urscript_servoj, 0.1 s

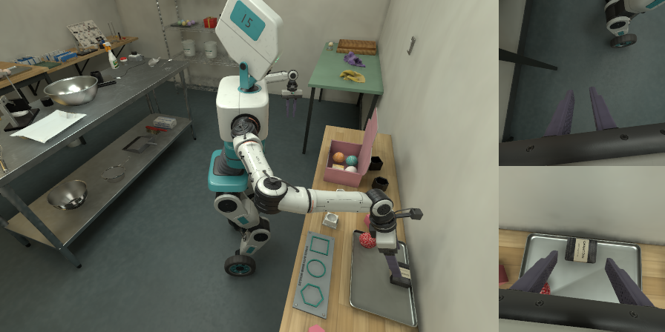R joints 106 80 -112 83 -100 59 -151, 530 -601 93, 43 -18 -88, -39 -92 0, 91. L joints -14 71 20 103 85 -98 -82, 341 472 30, 0 -21 -98, -100 -1 0, 30. Torso joints 335. Base. Camera 70 -1004 852, -1 76 -65, 100 -1 -3
servoj([1.8479, 1.4032, -1.9580, 1.4492, -1.7453, 1.0265, -2.6346]) # right
rq_move(73) # right
servoj([-0.2495, 1.2320, 0.3560, 1.7946, 1.4796, -1.7075, -1.4357]) # left
rq_move(196) # left
set_torso([0.335])
set_base([0.000, 0.000, 0.0000])

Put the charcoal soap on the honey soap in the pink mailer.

servoj([1.7928, 1.3453, -2.0008, 1.3621, -1.7029, 0.9265, -2.6628]) # right
servoj([-0.2503, 1.2311, 0.3561, 1.7947, 1.4788, -1.7069, -1.4361]) # left
set_base([0.000, 0.000, -0.0004])
